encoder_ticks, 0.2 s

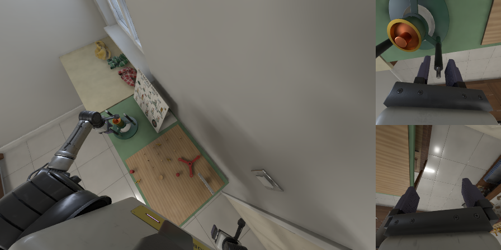R joints -58 15 -6 137 3 -78 15, 50 -250 203, 0 0 -100, 0 -100 0, 94. L joints -27 40 26 88 46 -80 -67, 227 620 181, -1 0 -100, -72 -69 0, 34. Torso joints 616. Base. Head 27 68. Camera 211 26 960, 33 17 -93, 46 -89 0
1388,2223,1983,3606,2083,1163,2224,94,1745,2504,2340,3052,2574,1136,1285,34,616,0,0,2048,2358,2821

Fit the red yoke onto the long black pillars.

1388,2224,1983,3606,2084,1163,2224,94,1712,2521,2380,3135,2597,1076,1330,46,616,0,0,2048,2357,2821
